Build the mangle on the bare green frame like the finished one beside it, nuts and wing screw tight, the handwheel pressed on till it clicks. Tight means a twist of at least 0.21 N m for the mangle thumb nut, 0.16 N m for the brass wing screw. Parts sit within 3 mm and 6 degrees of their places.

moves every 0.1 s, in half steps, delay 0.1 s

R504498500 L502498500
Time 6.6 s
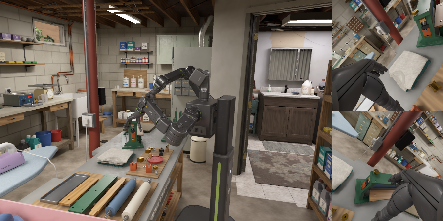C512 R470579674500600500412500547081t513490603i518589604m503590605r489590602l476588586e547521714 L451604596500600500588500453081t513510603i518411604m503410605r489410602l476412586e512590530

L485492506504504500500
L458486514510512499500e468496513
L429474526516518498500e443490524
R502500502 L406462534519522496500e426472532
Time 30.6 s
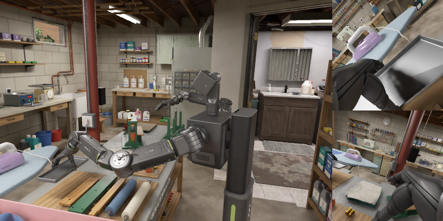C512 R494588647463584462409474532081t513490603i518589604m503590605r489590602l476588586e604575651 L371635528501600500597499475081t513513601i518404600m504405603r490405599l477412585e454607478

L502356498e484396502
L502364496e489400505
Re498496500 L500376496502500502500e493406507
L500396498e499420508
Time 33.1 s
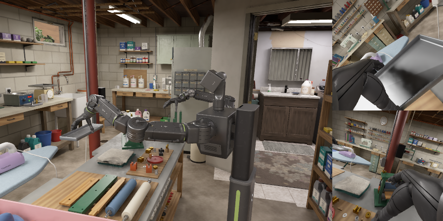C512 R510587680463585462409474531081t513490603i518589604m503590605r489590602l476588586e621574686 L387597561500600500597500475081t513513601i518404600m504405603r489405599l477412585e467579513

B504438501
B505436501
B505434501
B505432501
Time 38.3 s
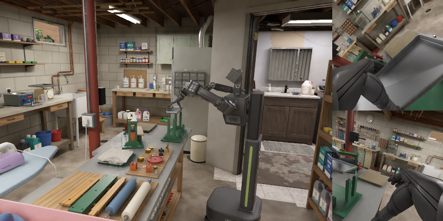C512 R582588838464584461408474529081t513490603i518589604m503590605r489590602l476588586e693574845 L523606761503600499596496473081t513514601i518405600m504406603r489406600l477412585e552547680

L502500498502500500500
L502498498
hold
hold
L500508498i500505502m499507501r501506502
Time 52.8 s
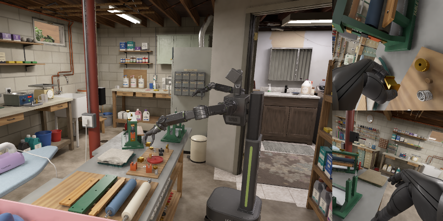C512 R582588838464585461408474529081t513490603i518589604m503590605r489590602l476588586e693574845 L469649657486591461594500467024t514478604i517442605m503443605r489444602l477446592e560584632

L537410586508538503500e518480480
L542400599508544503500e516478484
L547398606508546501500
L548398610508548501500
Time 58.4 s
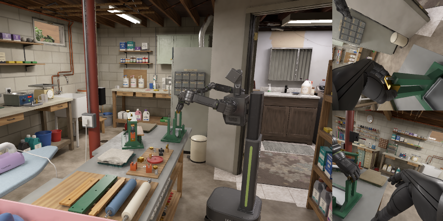C512 R582588839464584461408474529081t513490603i518589604m503590605r489590602l476588586e693575845 L534618798461592510469497405023t513478605i517442605m503443605r490443603l477446592e546566698

hold
hold
L503502494504498515500
L505506494509500529500
L507510493514500542500
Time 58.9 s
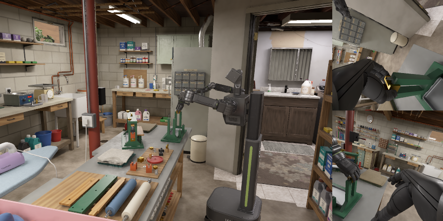C512 R582588839464584461408474529081t513490603i518589604m503590605r489590602l476588586e693575845 L533618798460591510469497405023t513478605i517442605m503443605r490443603l477446592e547565698

L507512493515502546500
L507514493515502546500t500478493r500505498
L507516495515502546500
L507518495515502546500
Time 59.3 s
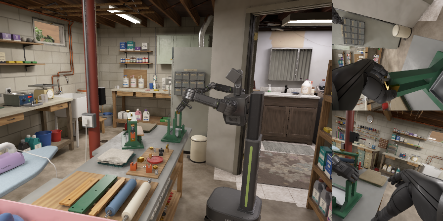C512 R583588838463584461408474529081t513490603i518589604m503590605r489590602l476588586e693574845 L534619797439578517469497405023t512478605i517442605m503443605r490443603l477446592e547563696

L507516495515502546500
L505514494517502546500
L504514496515502546500e492548503
L504524496514500538500e495552511
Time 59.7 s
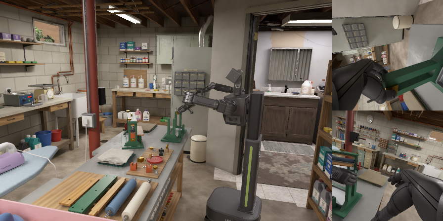C512 R582588839464584461408474529081t513490603i518589604m503590605r489590602l476588586e693574845 L534621797422558523469497405023t512478604i517441605m504444605r489445602l477446592e545570696

L504536496511500529500t503479493i500514496r500502499e497548512
L502554496
L502564498
L502568496
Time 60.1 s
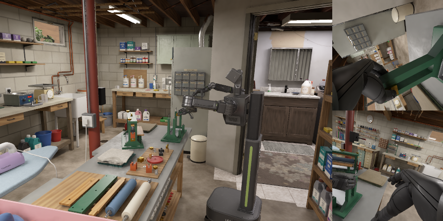C512 R582588838464584461408474529081t513490603i518589604m503590605r489590602l476588586e693575845 L534626797413542527469497405023t512478604i518441605m504444606r489447601l477446592e544578697

L502570496500500502500
L500572496
L500572496
L502570496e507546513
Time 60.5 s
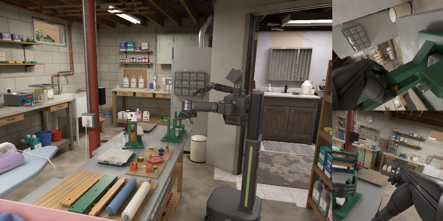C512 R582588838464584461408474529081t513490603i518589604m503590605r489590602l476588586e693575845 L534638797413541527469497405023t512478604i518441605m504444606r489447601l477446592e544587698

L502564496e507544509
L502550498e507534511
L502534496
L502518496
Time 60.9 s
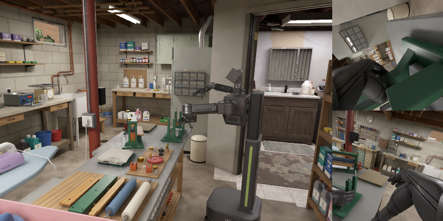C512 R582588839464584461408474529081t513490603i518589604m503590605r489590602l476588586e693574845 L534648797413541527469497405023t512478604i518441605m504444606r489447601l477446592e545594699

hold
Lt504479493i499513496m500507497r500500501
hold
hold
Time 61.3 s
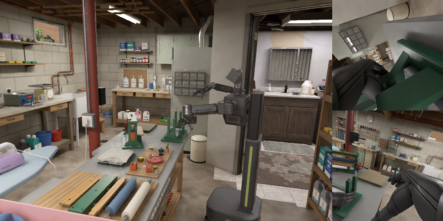C512 R582588838463584461408474529081t513490603i518589604m503590605r489590602l476588586e693575845 L534650797413540527469497405023t512478604i518441605m503444606r489447601l477446592e545596699

L500498498500500500500r500501500
hold
hold
Lr500502500
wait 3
Lr500502500
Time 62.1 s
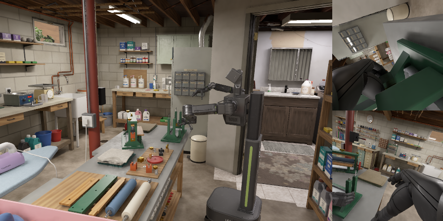C512 R582588838464584461408474529081t513490603i518589604m503590605r489590602l476588586e693575845 L534650797413541527469497405023t513478605i517441605m503444605r489450602l477446592e545596699

Lt502485496i500510498m500505498r500501500
Lt501496499i500503499m500501499
Lt500501500i500499500m500499500r500498500l500499500
Lt500501500i500499500m500498500r500497500l500498500
Lt500502500i500498500m500497500r500496500l500497500
Lt500502500i500498500m500497500r500496500l500497500
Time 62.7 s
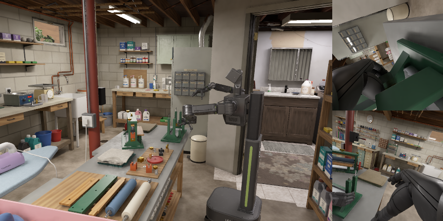C512 R582588839464584461408474529081t513490603i518589604m503590605r489590602l476588586e693575845 L534650797413541527469497405026t513480605i517439605m503443605r489448602l477445592e545596699

Lt500507500i500494500m500494500r500491500l500492500
Lt500506500i500495500m500494500r500489500l500490500
Lt500504500i500498500
Li500501500
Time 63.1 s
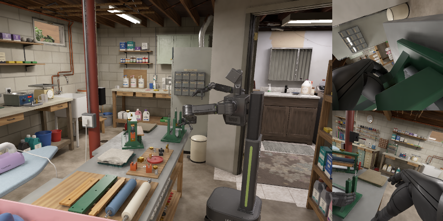C512 R582588838464584461408474529081t513490603i518589604m503590605r489590602l476588586e693575845 L534650797413541527469497405038t513486605i517434605m503436605r489438602l477436592e545596699

hold
hold
L500486498
L500472496
L500448496
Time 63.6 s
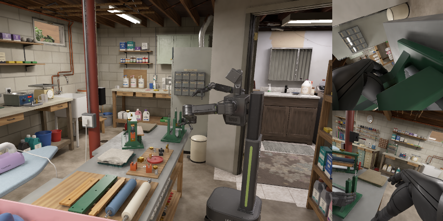C512 R582588838464584461408474529081t513490603i518589604m503590605r489590602l476588586e693575845 L534650797413541527469497405038t513486605i517435605m503435605r489435602l477434592e545596699

L500428496
L502406498e494434495
Re498494500 L502390498e497420494
L502380498e499410490
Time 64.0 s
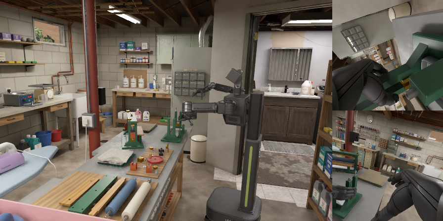C512 R582588838464584461408474529081t513490603i518589604m503590605r489590602l476588586e693574845 L534638797413541527469497405038t513486605i517436605m503435605r489435602l477434592e544589698

L500376498
L500376498
L502382498
L502396496
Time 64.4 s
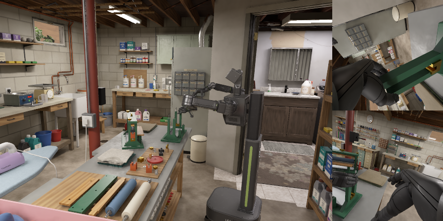C512 R582588838464584461408474529081t513490603i518589604m503590605r489590602l476588586e693574845 L534618797413541527469497405038t513486605i517436605m503435605r489435602l477434592e544575696

L502408496e513436491
L500414496e515438492
L500416498
L500422498
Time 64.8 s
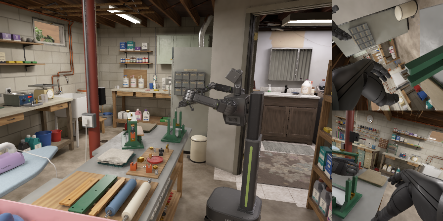C512 R582588838464584461408474529081t513490603i518589604m503590605r489590602l476588586e693574845 L534603797413541527469497405038t513486605i517436605m503435605r489435602l477434592e546564694

L500434498
L500456496
hold
hold
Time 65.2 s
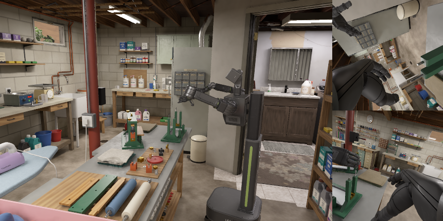C512 R582588838463584461408474529081t513490603i518589604m503590605r489590602l476588586e693574845 L534594797413541527469497405038t513486605i517436605m503435605r489435602l477434592e548557692

hold
hold
B500501501
B501508507
B502521518
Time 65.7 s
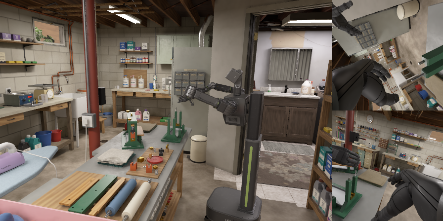C512 R582588838464584461408474529081t513490603i518589604m503590605r489590602l476588586e693574845 L534593797413541527469497405038t513486605i517436605m503435605r489435602l477434592e548557692

L497500492 B503536530
B503548540
B503555547
B503557549
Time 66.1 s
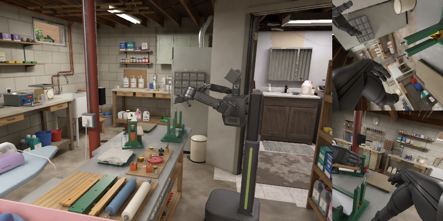C512 R565588820467584458406474522081t513490603i518589604m503590605r489590602l476588586e674574836 L520593775411541519477497403038t513486605i517436605m503435605r489435602l477434592e543557670

B503555547
B503549541
B503538533
B502525522
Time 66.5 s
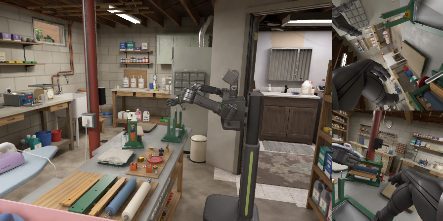C512 R539587784473585454404474508081t513490603i518589604m503590605r489590602l476588586e646574816 L502593733409541507491497400038t513486605i517436605m503435605r489435602l477434592e539557635

hold
hold
hold
hold
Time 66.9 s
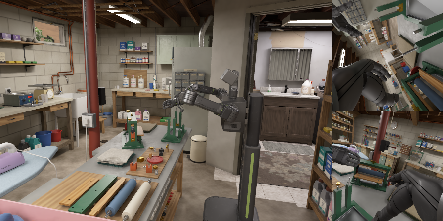C512 R533587774475585453404474504081t513490603i518589604m503590605r489590602l476588586e639574810 L498593721409541504495497400038t513486605i517436605m503435605r489435602l477434592e539557625

hold
hold
hold
hold
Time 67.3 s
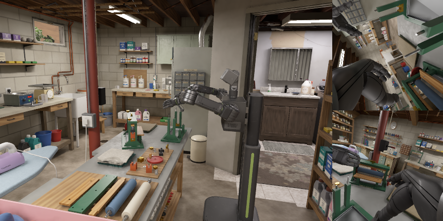C512 R534588774475585453404474504081t513490603i518589604m503590605r489590602l476588586e638574810 L498593722409541503495497400038t513486605i517436605m503435605r489435602l477434592e539557625

hold
hold
hold
hold
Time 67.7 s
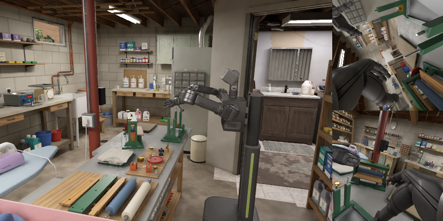C512 R534588775475584453404474504081t513490603i518589604m503590605r489590602l476588586e639574810 L498593723409540503495497400038t513486605i517436605m503435605r489435602l477434592e539557625

L493512471502492496500t500499500
L482528446505484490500
L469544414510474485500
L460554391512468481500e499538432
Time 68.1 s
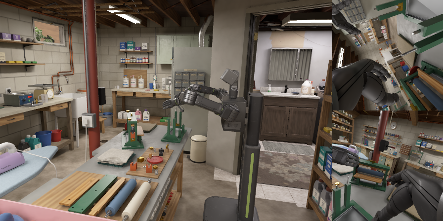C512 R534588775475584453404474504081t513490603i518589604m503590605r489590602l476588586e639574810 L497594721409541502497498400038t513486605i517436605m503435605r489435602l477434592e539558623

L455562376514462479500e504540424
L454564370515460477500
L454566368515460477500
L452566366515460477500
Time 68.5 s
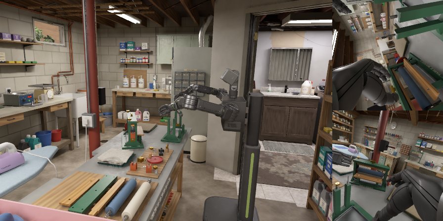C512 R534588775475584453404474504081t513490603i518589604m503590605r489590602l476588586e639574810 L490605701416552487517505402038t513486605i517436605m503435605r489435602l477434592e539564611

L452568366515460477500e522538426
L452568364515460477500
L452568366515460475500
L452566366515460475500
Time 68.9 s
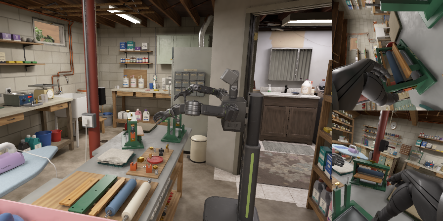C512 R534588775475584453404474504081t513490603i518589604m503590605r489590602l476588586e639574810 L482616679427564475539509409038t513486605i517436605m503435605r489435602l477434592e542571598

L452568364513460477500
L450566364513458477500e525524456
L450568366515460477500e522522464
L450568366515460477500e517518474
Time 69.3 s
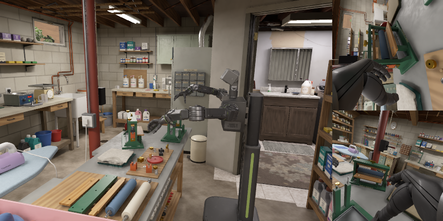C512 R534588775475584453404474504081t513490603i518589604m503590605r489590602l476588586e639574810 L474628657444575466560509420038t513486605i517436605m503435605r489435602l477434592e547577589

L450568366515460477500
L452566366513460477500
L454562372512462479500
L459560381512464481500
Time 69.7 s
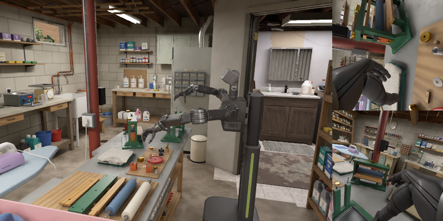C512 R534588775475584453404474504081t513490603i518589604m503590605r489590602l476588586e639574810 L467638638460584462575506434038t513486605i517436605m503435605r489435602l477434592e550580585

L465550400510470485500
L474540421509476489500
L483524450
L493510475502492496500
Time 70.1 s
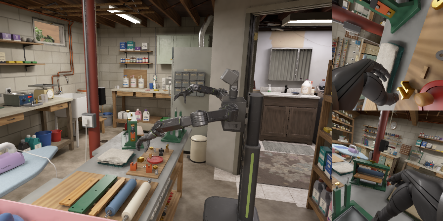C512 R534588774475584453404474504081t513490603i518589604m503590605r489590602l476588586e639574810 L461649618478590462587501452038t513486605i517436605m503435605r489435602l477434592e550584584

hold
hold
hold
hold
